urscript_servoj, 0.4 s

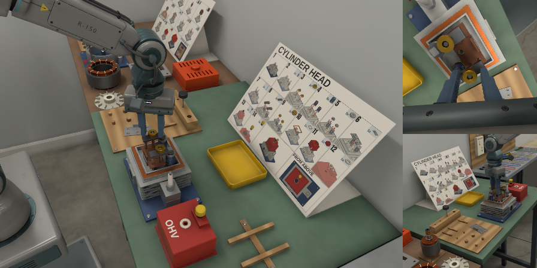R joints -3 7 -15 116 2 57 117, 449 -70 943, 0 0 -100, -78 63 0, 33. Torso joints 399. Base. Camera 188 -606 1454, 46 59 -66, 81 -58 5
servoj([-0.0588, 0.1154, -0.2556, 2.0271, 0.0349, 1.0033, 2.0345])
rq_move(179)
set_torso([0.399])
set_base([0.000, 0.000, 0.0000])

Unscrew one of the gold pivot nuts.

servoj([-0.0594, 0.1119, -0.2547, 2.0362, 0.0381, 0.9890, 2.0342])
rq_move(235)
set_base([0.000, 0.000, 0.0002])
